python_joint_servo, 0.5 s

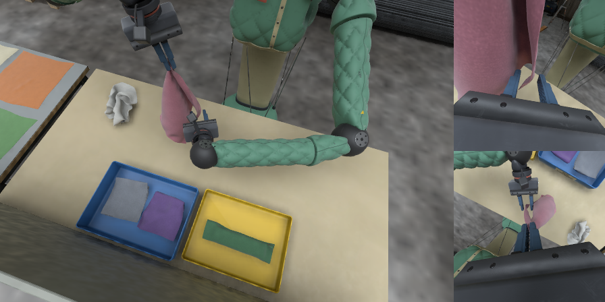R joints 89 49 -63 119 105 -104 -146, 639 -170 448, 0 18 -98, 63 -76 -14, 4. L joints 63 22 -71 93 132 -89 -80, 613 -126 202, -81 -45 -38, -49 87 0, 35. Torso joints 719. Base. Camera 988 84 847, -39 -9 -92, -31 95 4
right.servo_j([1.546, 0.850, -1.095, 2.074, 1.833, -1.807, -2.549])
right.gripper.move(0.004)
left.servo_j([1.100, 0.376, -1.239, 1.631, 2.308, -1.549, -1.392])
left.gripper.move(0.035)
torso.move(0.719)
base.move(0.000, 0.000, 0.000)

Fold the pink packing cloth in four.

right.gripper.move(0.007)
left.gripper.move(0.020)
